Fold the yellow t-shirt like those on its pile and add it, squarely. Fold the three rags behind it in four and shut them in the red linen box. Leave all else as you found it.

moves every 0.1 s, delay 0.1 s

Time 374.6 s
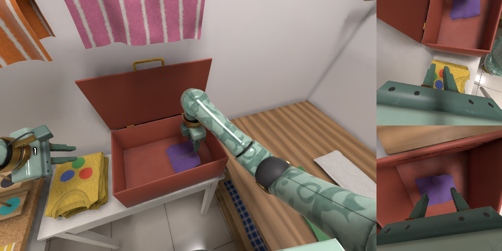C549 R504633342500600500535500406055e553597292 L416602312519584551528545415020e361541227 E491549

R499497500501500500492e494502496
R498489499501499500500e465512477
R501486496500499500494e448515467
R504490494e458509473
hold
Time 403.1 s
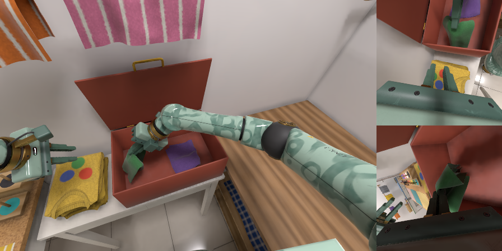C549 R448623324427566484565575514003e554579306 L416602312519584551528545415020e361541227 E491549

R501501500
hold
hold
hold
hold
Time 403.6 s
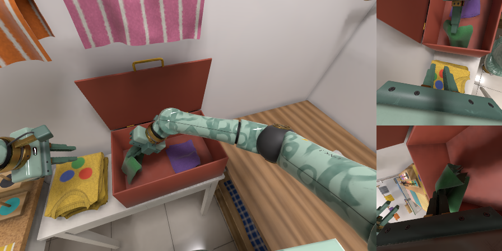C549 R446625324427566484565575514003e553580305 L416602312519584551528545415020e361541227 E491549

hold
hold
hold
hold
hold
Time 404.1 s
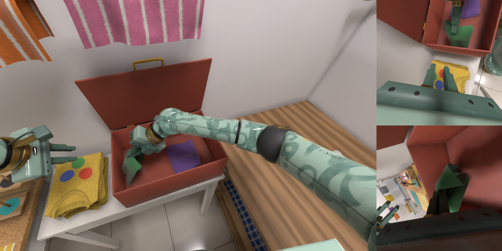C549 R446625324427566484565575514003e553580305 L416602312519584551528545415020e361541227 E491549

hold
hold
hold
hold
R501507500500500501500
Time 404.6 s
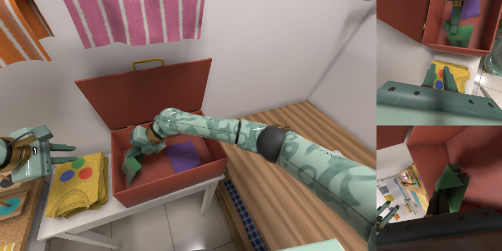C549 R446625324427566484565575514003e553580305 L416602312519584551528545415020e361541227 E491549

R503514501499500502500
R506515502499500503500
R508511503500500503500
R511508504500500502500
R514507505500500502500
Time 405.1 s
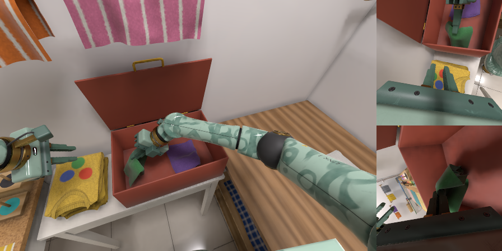C549 R449631325424563484562577513003e555585302 L416602312519584551528545415020e361541227 E491549

R517506506500500502500
R518506506499500502500
R517505506
R517505506500500501500
R516507505
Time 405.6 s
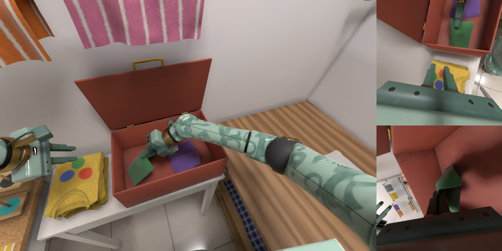C549 R458634329423561484560579512003e562587301 L416602312519584551528545415020e361541227 E491549

R515507505e509500499
R515507505
R515507505
R515508505
R514508505
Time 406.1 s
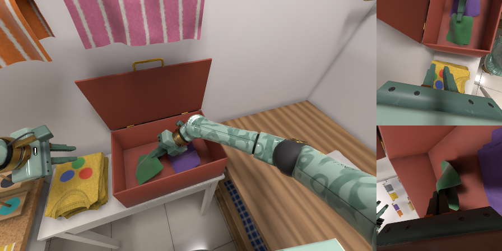C549 R465638331422561484559579513003e566588300 L416602312519584551528545415020e361541227 E491549

R509505503
hold
hold
hold
R507502502500500497500
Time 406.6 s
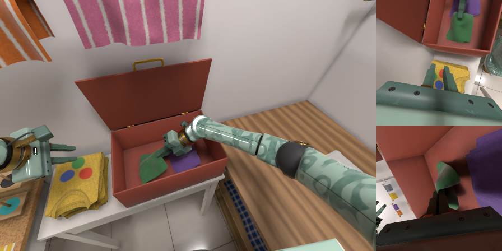C549 R469640333422561484560579513003e567589299 L416602312519584551528545415020e361541227 E491549

R514506504501500494500
R516508505502499493500
R514509505502499492500
R513509505502500492500
R512511504502500492500
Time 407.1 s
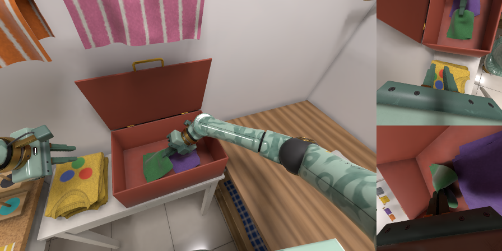C549 R475644335430570485569571515003e569586301 L416602312519584551528545415020e361541227 E491549

R510512503502500492500
R509513503502500491500
R508514503502500491500
R507515502502500491500
R504510501
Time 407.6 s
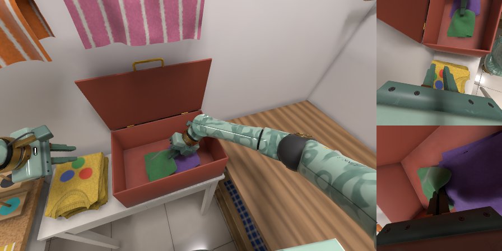C549 R480651337442580487579560517003e567585302 L416602312519584551528545415020e361541227 E491549

hold
hold
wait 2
R499492499500500501500
R497485498499500503500
R496481497499500505500
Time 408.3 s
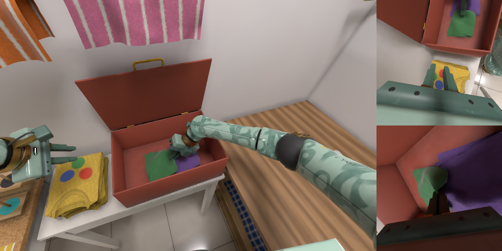C549 R480650337442581488579559517003e568584303 L416602312519584551528545415020e361541227 E491549

R496482497499500505500
R495483498499500504500
R493483498499500504500
R493483497499500503500
R492483497499500503500
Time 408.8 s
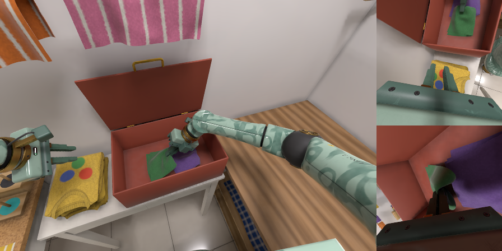C549 R477641335436576486574565515003e570583303 L416602312519584551528545415020e361541227 E491549

R491484497
R491485496500500502500
R494491498500499502500
R498496499
hold
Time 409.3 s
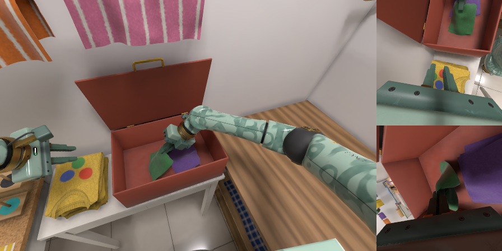C549 R473635334434573485572568516003e570581304 L416602312519584551528545415020e361541228 E491549

hold
hold
hold
R494491497501501495500e495486509
R487481495503501489500e487475516
R483477493504500486500
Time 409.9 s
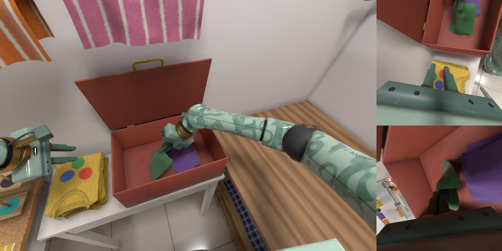C549 R471633333437576487575565515003e569580305 L416602312519584551528545415020e361541227 E491549

R483480492503499486500
R484483492503499486500
R484486493503500486500
R483488492503500485500
R482489492503500485500
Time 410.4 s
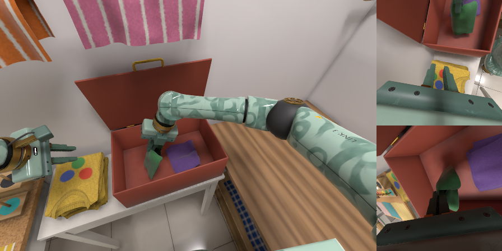C549 R462623329460591491589541519003e552564313 L416602312519584551528545415020e361541228 E491549

R482491492504500484500
R483492492504500484500
R482493491504500484500
R483495491504500486500
R489497494503500491500
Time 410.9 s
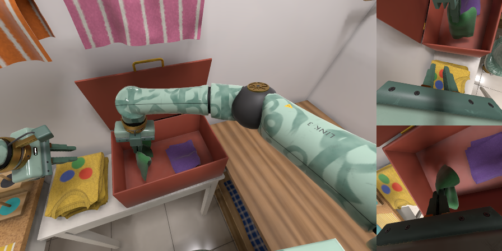C549 R453620325487599497597513521003e529554310 L416602312519584551528545415020e361541228 E491549

hold
hold
hold
hold
hold
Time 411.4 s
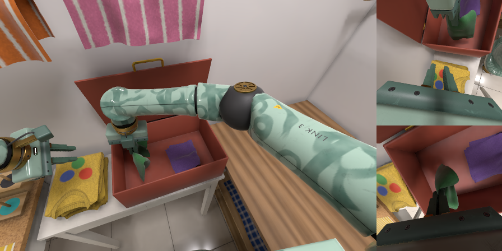C549 R452620324490599498597510521003e526554309 L416602312519584551528545415020e361541228 E491549

hold
hold
hold
hold
hold
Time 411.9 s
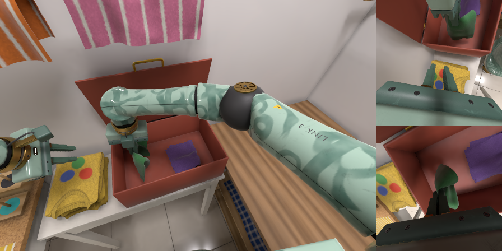C549 R452620324490599498597510521003e526554309 L416602312519584551528545415020e361541227 E491549

hold
hold
hold
hold
hold
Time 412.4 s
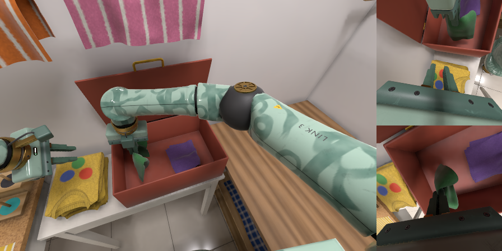C549 R452620324490599498597510521003e526554309 L416602312519584551528545415020e361541228 E491549

hold
hold
hold
hold
hold
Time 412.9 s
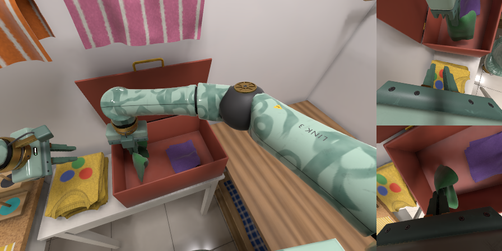C549 R452620324490599498597510521003e526554309 L416602312519584551528545415020e361541228 E491549

hold
hold
hold
hold
hold
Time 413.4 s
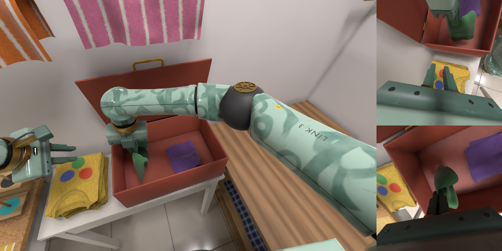C549 R452620324490599498597510521003e526554309 L416602312519584551528545415020e361541228 E491549

hold
hold
hold
hold
hold
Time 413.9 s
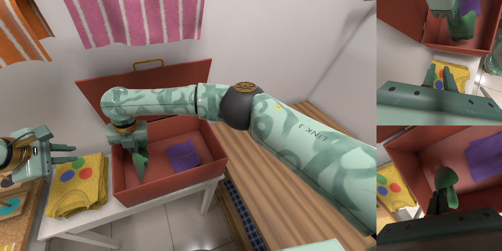C549 R452620324490599498597510521003e526554309 L416602312519584551528545415020e361541228 E491549

hold
hold
hold
hold
R500500498500492499500
R501500496501485498500
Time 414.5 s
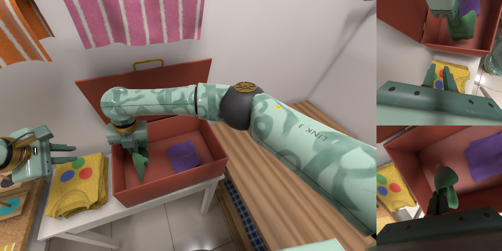C549 R452620324490599498597510521003e526554309 L416602312519584551528545415020e361541228 E491549

R502499495501481497500
R502499495501481497500
R502500495501481498500
R502500496502481498500
R502499497502482498500
